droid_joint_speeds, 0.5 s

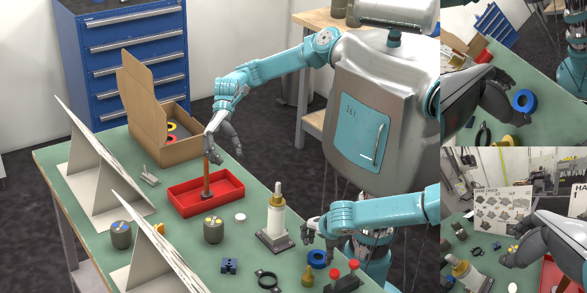R joints 48 48 -43 111 68 -49 60, 509 -111 228, -5 76 -65, 100 7 0, 50, tips 15 14 124, 21 79 125, 4 79 125. L joints 85 50 -111 100 116 -41 -66, 398 169 43, 0 0 -100, 11 99 0, 72, tips 15 -3 124, 21 -90 125, 4 -91 125. Torso joints 375. Base. Camera 1166 971 1049, -43 -73 -53, -86 51 -1

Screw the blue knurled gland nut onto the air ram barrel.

[0.00, 0.00, 0.00, 0.00, 0.00, 0.00, 0.00, 0.48, 0.000, 0.000, 0.000, 0.000, 0.000, 0.000, 0.000, 0.000, 0.000, -0.12, -0.05, 0.02, -0.10, 0.00, 0.04, -0.09, 0.44, 0.000, -0.020, 0.000, 0.000, 0.017, 0.000, 0.000, 0.015, 0.000, 0.000, 0.000, 0.000, 0.000]
